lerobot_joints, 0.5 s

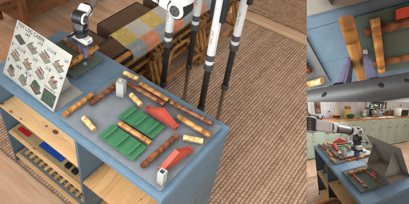R joints 83 103 -102 101 -79 76 13, 662 -280 108, -1 2 -100, 4 -100 -2, 25. Torso joints 650. Base. Camera 1653 1036 1360, -55 -46 -70, -67 74 5
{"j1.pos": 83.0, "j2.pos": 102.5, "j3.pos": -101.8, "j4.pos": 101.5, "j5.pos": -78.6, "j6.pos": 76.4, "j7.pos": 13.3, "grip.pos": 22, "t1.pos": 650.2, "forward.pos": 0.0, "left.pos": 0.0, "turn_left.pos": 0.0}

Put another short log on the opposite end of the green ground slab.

{"j1.pos": 83.7, "j2.pos": 98.1, "j3.pos": -104.2, "j4.pos": 82.2, "j5.pos": -78.8, "j6.pos": 77.5, "j7.pos": -6.3, "grip.pos": 0, "t1.pos": 650.2, "forward.pos": 0.0, "left.pos": 0.0, "turn_left.pos": 0.0}
